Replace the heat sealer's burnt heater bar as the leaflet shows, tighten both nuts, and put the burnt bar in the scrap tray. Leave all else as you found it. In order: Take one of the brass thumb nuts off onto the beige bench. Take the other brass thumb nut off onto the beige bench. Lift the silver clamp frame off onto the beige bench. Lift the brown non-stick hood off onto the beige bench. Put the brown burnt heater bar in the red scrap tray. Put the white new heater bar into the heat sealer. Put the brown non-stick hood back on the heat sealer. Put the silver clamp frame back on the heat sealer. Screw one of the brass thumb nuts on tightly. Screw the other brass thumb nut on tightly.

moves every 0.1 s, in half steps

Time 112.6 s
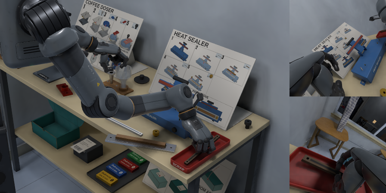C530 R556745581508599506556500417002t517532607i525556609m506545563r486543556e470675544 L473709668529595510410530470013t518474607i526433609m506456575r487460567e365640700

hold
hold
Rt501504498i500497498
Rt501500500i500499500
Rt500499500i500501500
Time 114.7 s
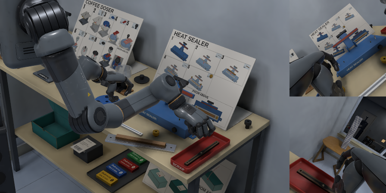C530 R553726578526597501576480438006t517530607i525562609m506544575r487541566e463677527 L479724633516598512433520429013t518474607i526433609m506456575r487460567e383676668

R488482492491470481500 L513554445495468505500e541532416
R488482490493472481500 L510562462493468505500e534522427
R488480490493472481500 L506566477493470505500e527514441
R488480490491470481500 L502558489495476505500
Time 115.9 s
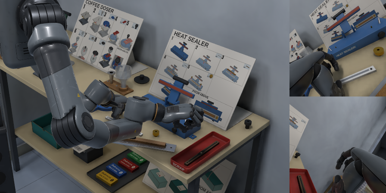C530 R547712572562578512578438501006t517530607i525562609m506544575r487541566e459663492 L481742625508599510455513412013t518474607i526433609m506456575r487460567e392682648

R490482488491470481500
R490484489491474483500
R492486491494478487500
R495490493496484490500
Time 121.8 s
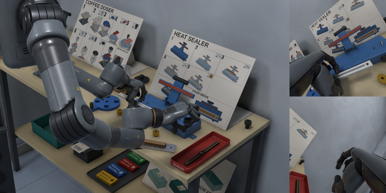C530 R545708570568571520568429520006t517530607i525562609m506544575r487541566e460653484 L498726630508599510453512413003t517469607i525444609m506455563r486458556e404681649

L598500528
L594506529500502498500e575474498
L571526527e559476500
L546544523e538484498
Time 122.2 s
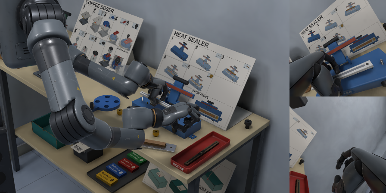C530 R545708570568571520568429520006t517530607i525562609m506544575r487541566e460653484 L517729636508599510452512413003t517469607i525444609m506455563r486458556e419676648

L523542516t502493497i500506498
L508530509
L500516502
Lt501491497i499508497
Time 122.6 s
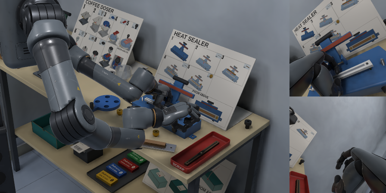C530 R545708570568571520568429520006t517530607i525562609m506544575r487541566e460653484 L520736638508599510452513413002t517469607i525444609m506455563r486458556e422674647

hold
hold
L502504502502500502500
L502508502503498504500
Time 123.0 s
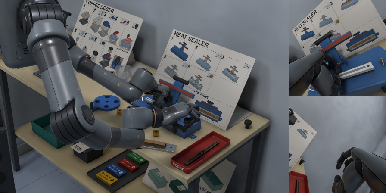C530 R545708570568571520568429520006t517530607i525562609m506544575r487541566e460653484 L520736638508599510452513413002t516468607i525444610m506455563r486458556e423674646

L502508500
L500508500
L500510500
L500510500
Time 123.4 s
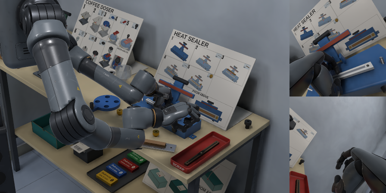C530 R545708570568571520568429520006t517530607i525562609m506544575r487541566e460653484 L521737638507599511453513413002t516468607i525444610m506455563r486458556e424674645

L500510500
hold
hold
L498504500
L498498500
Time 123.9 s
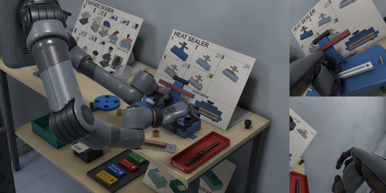C530 R545708570568571520568429520006t517530607i525562609m506544575r487541566e460653484 L521738638507599511453513413002t515468607i525444610m506455563r486458556e424674645

L498492502t504491496i499508495
L500490502
L500492500
hold
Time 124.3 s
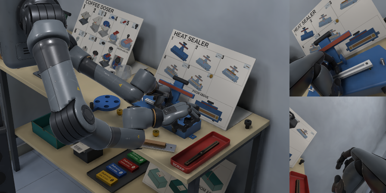C530 R545708570568571520568429520006t517530607i525562609m506544575r487541566e460653484 L521736638507599511453513413002t517468607i525444610m506455563r486458556e424674646

hold
hold
L500502500502504502500
L498506500502506502500
L498508500
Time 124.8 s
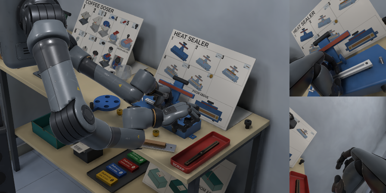C530 R545708570568571520568429520006t517530607i525562609m506544575r487541566e460653484 L521737638506599512451513414002t517468607i525444610m506455563r486458556e423674646

L500510500
L500508500
L500506500
L500504500
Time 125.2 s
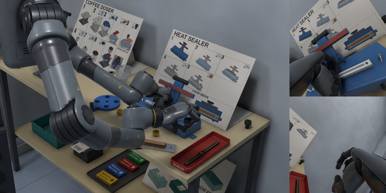C530 R545708570568571520568429520006t517530607i525562609m506544575r487541566e460653484 L521739638507599512450513414002t517468607i525444610m506455563r486458556e424674645

hold
hold
Rt500498500i500503499 Lt502493497i500506497
Rt500497500i500504499 Lt501498499i500502499
Ri500503500 Lt500501500i500499500
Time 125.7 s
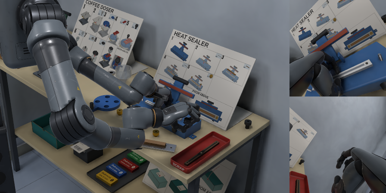C530 R545708570568571520568429520010t517528607i526565608m506544575r487541566e460653484 L521739638507599512450513414003t517469607i525444610m506455563r486458556e424674645

Lt500501500i500499500
Lt500502500i500498500
Lt500502500i500498500
Lt500502500
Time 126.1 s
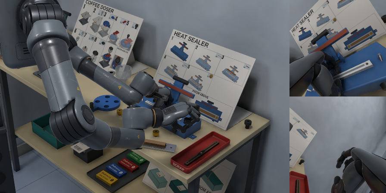C530 R545708570568571520568429520011t517527607i526565609m506544575r487541566e460653484 L521739638507599512450513414006t517471607i525442610m506455563r486458556e424674645

Lt500501500i500498500
R498502502 L500500500t500498500i500498499
R495508509498496502500 L498490498t500497500
R493516519495490505500 L493478495
R487528533489482510500e519496507 L486456490i500498500m500501504r500501503
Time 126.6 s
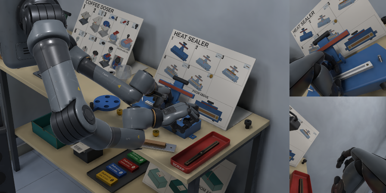C530 R544709571566572521568430522011t517527607i526565609m506544575r487541566e461654484 L520737637507599512450514414006t517470607i525440610m506455563r486458556e423674646

R477538542487476516500 L478440490500504500500i500499500m500501507r500501505
R469538546485472517500 L455440508504516497500t501499500m500502507r500500506
R463536543485470517500 L431448534505526495500m500500506r500501506e413516575
R454532538485472519500 L419458550505532495500m500500505r500501505e398504592
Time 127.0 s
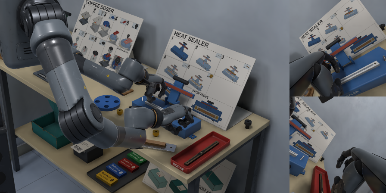C530 R538719582552582525569443545011t517527607i526565609m506544575r487541566e465653486 L511724639510599513442516420004t517469607i525439610m506457571r487459563e411677656

R449530535485472519500 L416466557507536495500e390490596
R442528530485472519500 L417468559507538493500e386474594
R439526524485472519500 L418468556507538493500r500500501e386456592
R437524523485472519500 L418468556507538493500e387436588
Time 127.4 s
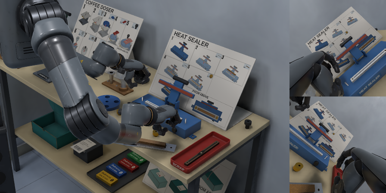C530 R525726589534591524565459564011t517527607i526565609m506544575r487541566e469651487 L494716652519597513423523440004t517468607i525439610m506457574r487459566e387672676

R435524523485472517500 L418470556505536493500e390418583
R433524525485472517500 L424472553505534493500
R437526523485472519500 L431474550505532495500
R442528520485472519500 L449480535504524497500
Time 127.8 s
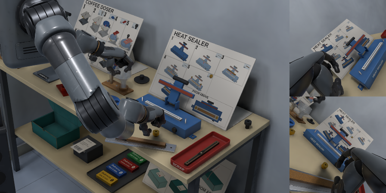C530 R510731594517597519553475581011t517527607i526565609m506544575r487541566e476647489 L477710665527596511412530464004t517468607i525439610m506457575r487459566e365652692

R450532517487472518500 L471488519502514498500
R469530509488478514500 L488496510
R485524505491486510500 L497500505500502500500
R494514503495494505500
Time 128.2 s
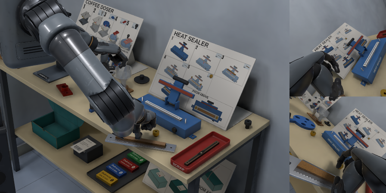C530 R502738597504599512541487590011t517527607i526565609m506544575r487541566e484645495 L473708667529595510410531470004t517468607i525439610m506457575r487459566e360645695

hold
hold
hold
R500510500
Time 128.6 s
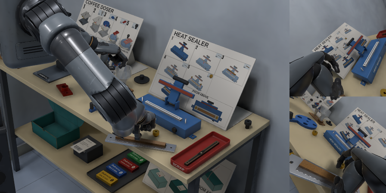C530 R501738597503599511541488591011t517527607i526565609m506544575r487541566e485645495 L473708667529595510410531470004t517468607i525439610m506457575r487459566e360645695

R498524500
R498532500
R498536500
R498532500
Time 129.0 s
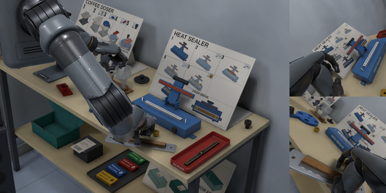C530 R501745597503599511541488591011t517527607i526565609m506544575r487541566e482650497 L473708667529595510410531470004t517468607i525439610m506457575r487459566e360645695

R500522500e491516506
R500510500e499506504
R500506498e500500500
Rt500499501
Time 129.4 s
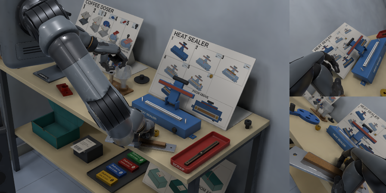C530 R501748597503599511541488591010t517528606i526565609m506544575r487541566e481652498 L473708667529595510410531470004t517468607i525439610m506457575r487459566e360645695

Rt500499502
Rt501501502i500497500
Rt500503502i499495500
Rt500503501i500499500
Rt500503501
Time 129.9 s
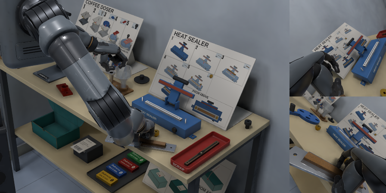C530 R501747597503599511541488591007t517530607i525564610m506544575r487541566e481652498 L473708667529595510410531470004t517468607i525439610m506457575r487459566e360645695

Ri500501499
Rt500502501
Rt500498501i500498499
Rt501500500i500495498m500500498r500500499
Rt501503499i500492497m500500497r500500497
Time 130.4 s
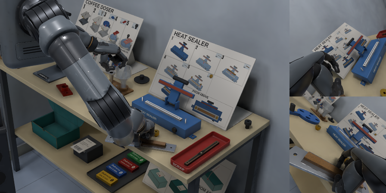C530 R501748597503599511541488591006t517531606i526564609m506544575r487541566e481652498 L473708667529595510410531470004t517468607i525439610m506457575r487459566e360645695

Rt501504499i500492497m500500497
Rt501505499m500500497r500500497
R500504500m500500497r500500497
R500502502m500500497
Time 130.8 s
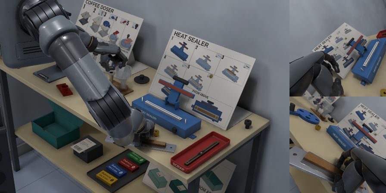C530 R501748597503599511541488591005t517532606i525562608m506544570r487541562e481652498 L473708667529595510410531470004t517468607i525439610m506457575r487459566e360645695

R500498502m500500497r500500497
R500492500
R500486500t501506498i500493497m500500497r500501497
R500480500
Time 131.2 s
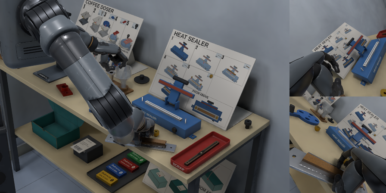C530 R501746597503599511541488591005t517532607i525562608m506544567r487541558e482651497 L473708668529595510410531470004t517468607i525439610m506457575r487459566e360645695

R500478500t501507498m500500497r500501498
R500474500
R500470500
R500470500
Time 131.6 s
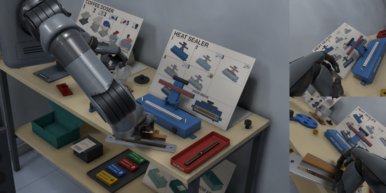C530 R501740597503599511541488591005t517532607i525562608m506544564r487542557e484646496 L473708667529595510410531470004t517468607i525439610m506457575r487459566e360645695

R500480500
hold
hold
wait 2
R502488502500502500500
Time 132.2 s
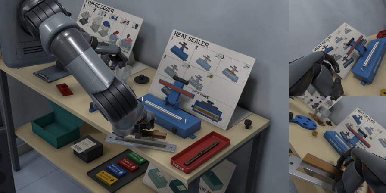C530 R501738597503599511541488590005t517532607i525562608m506544564r487542557e485645496 L473708667529595510410531470004t517468607i525439610m506457575r487459566e360645695

R503472504500508500500
R509454517500518500500
R516444534500526500500e525482518
R526454558500530500500e531500541
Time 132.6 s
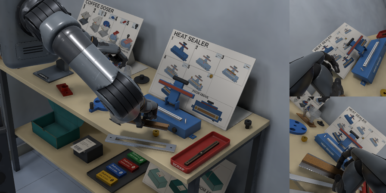C530 R504728602505599511554488583005t517532607i525562608m506544564r487542557e489641497 L473708667529595510410531470004t517468607i525439610m506457575r487459566e360645695

R536472579498532500500e531524564
R544486590498530500500e526536581
R546494592500528500500e521538588
R544500594500530498500e514538595
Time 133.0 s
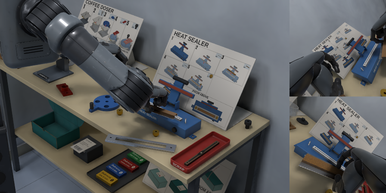C530 R512726619506599509570489571005t517532607i525562608m506544564r487542557e495647513 L473708668529595510410531470004t517468607i525439610m506457575r487459566e360645695

R543506588500530498500
R537520573500524498500
R527536550500518500500
R519536527500512498500
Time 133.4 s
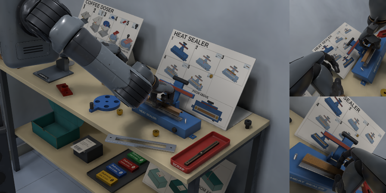C530 R521731635507599507582490556005t517532607i525562608m506544564r487542557e494655531 L473708668529595510410531470004t517468607i525439610m506457575r487459566e360645695

R510528511
R502516502
hold
hold
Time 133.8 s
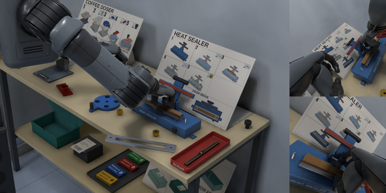C530 R522734636508599507583489555005t517532607i525562608m506544564r487542557e493657534 L473708667529595510410531470004t517468607i525439610m506457575r487459566e360645695

hold
hold
R500504500502500502500
R500508500
R498512502500500502500
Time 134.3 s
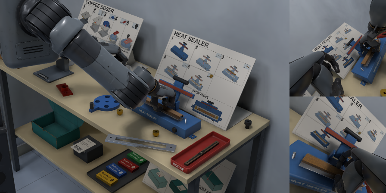C530 R522735636508599508583489555005t517532607i525562608m506544564r487542557e492658534 L473708667529595510410531470004t517468607i525439610m506457575r487459566e360645695

R498512500
R500512500
R500510500t502507497i499493498m500501499r500501499
Re503498504
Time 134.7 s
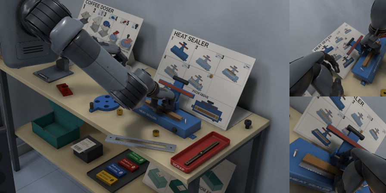C530 R522738636507599508583490555005t517532607i525562609m506544564r487542557e491659535 L473708668529595510410531470004t517468607i525439610m506457575r487459566e360645695

hold
R502500500
hold
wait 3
R500502498
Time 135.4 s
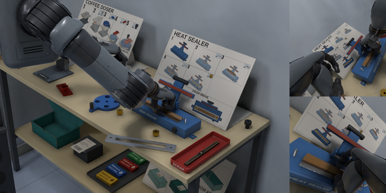C530 R522738636507599508583490555005t517532607i525561609m506545563r486543556e492658535 L473708667529595510410531470004t517468607i525439610m506457575r487459566e360645695

hold
hold
hold
Rt501504498i500497498 Lt500506500i501495499
Rt500499500i500499500 Lt500511501i501489499
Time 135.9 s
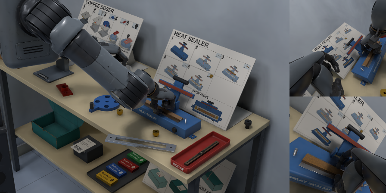C530 R522738636507599508583490555005t517532607i525562609m506545563r486543556e492658535 L473708668529595510410531470008t517471607i526436609m506457575r487459566e360645695

Ri500501500 Lt500513500i501485500
Rt500498500i500502500 Lt500514503i501486503
Rt500498500i500502500
Rt500498500i500502500
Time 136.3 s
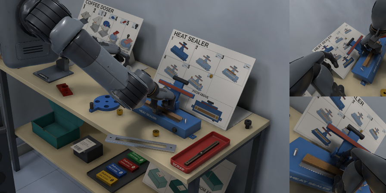C530 R521738636507599508583490555008t517530607i525564610m506545563r486543556e492659535 L473708667529595510410531470031t517486610i527420612m506457575r487459566e360645695

hold
Ri500502499
R500494500 L501502494500498500500
R498486498 L501504484498494500500
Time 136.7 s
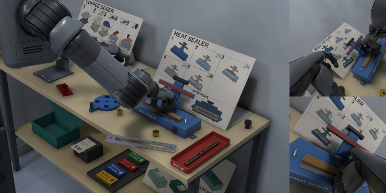C530 R521737636507599508583490555010t517529607i526565609m506545563r486543556e492658535 L473709666529595510410530469032t517487611i527420612m506457575r487459566e360646695

R492468491m500499502r500499502 L500510464494486501500
R487446482m500499506r500498506 L500516439492476503500e519566458
R491444459498492502500i500499500m500498507r500498507 L499522419491470506500e529582440
R504462428499478504500m500499507r500498506 L499524409491468506500e531588422
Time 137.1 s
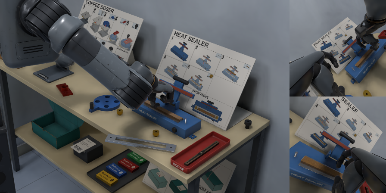C530 R520727630506600508580490559009t517528607i526565609m506543570r487541562e495654527 L473713652524597509417526451032t517487611i527420612m506457575r487459566e364659686

R517482408499468506500m500500505r500499505 L500526407491466506500e533586409
R525494398497464509500t501499500m500501504r500500503 L502526404489466506500e536576403
R528500400497462509500 L500526405489466506500e538564398
R528502402497462507500 L499528407489464506500e537552396
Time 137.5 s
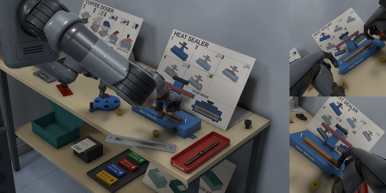C530 R524726608500600507562495578010t517528607i526565609m506544574r487540566e497640508 L472718631518598507432518429032t517487611i527420612m506457575r487459566e371676665

R525508411497462507500r500500501 L499528411488466504500e536538399
R521522421497462509500 L499530411488466504500e534528399
R520538438497464509500 L499536419489466506500e533518405
R517552457497464509500 L501544431489466506500
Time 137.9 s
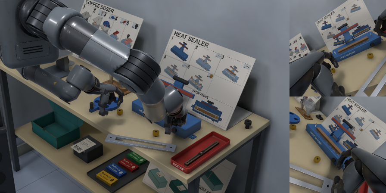C530 R527730594494600505541498591010t518528607i526565609m506544575r487540567e499628503 L471724614514599504450511414032t517487611i527420612m506457575r487459566e378682643

R512554474499470506500 L501554447487466506500
R506542489499480504500 L500564465487468504500
R499526496498488502500 L499560480490474504500
R498510500 L498544490494482503500
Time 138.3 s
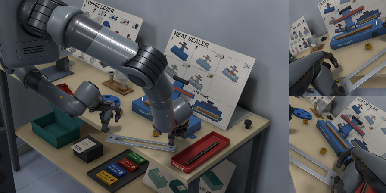C530 R529740590490599503525500597010t518528607i526565609m506544575r487540567e503627511 L471738605510599498473501404032t517487611i527420612m506457575r487459566e383682629

L499526496496490503500
hold
R500500500
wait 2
R500502500t500494500i501506500 L500502500
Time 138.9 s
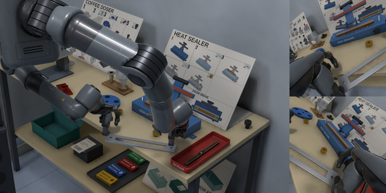C530 R529740590490599503525500597010t518528607i526565609m506544575r487540567e503627511 L471740605509600498475500403032t517487611i527420612m506457575r487459566e384682627

R500504502t500489500i501512500 L500504500
R498508502500498500500t500487503i501514503 L502506500500498498500
R498510502t500490503 L502510500
R498514502500498500500 L500516500500498500500
